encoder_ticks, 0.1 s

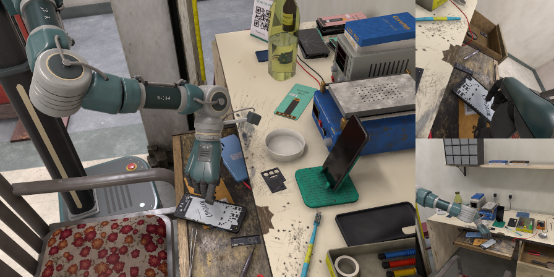R joints -5 71 -23 90 41 -89 137, 311 -567 38, 1 -1 -100, -54 -84 0, 18, tips 17 24 107, 17 70 108, 6 44 75, -10 40 66, -21 39 59. Torso joints 702. Camera 164 -1154 772, 18 71 -68, 94 -32 -9
1991,2857,1791,3069,2512,1033,3612,18,17,24,107,17,70,108,6,44,75,-10,40,66,-21,39,59,702

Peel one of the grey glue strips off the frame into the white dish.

1994,2848,1786,3057,2502,1040,3608,18,17,23,107,17,70,108,6,44,75,-10,40,66,-21,39,59,702
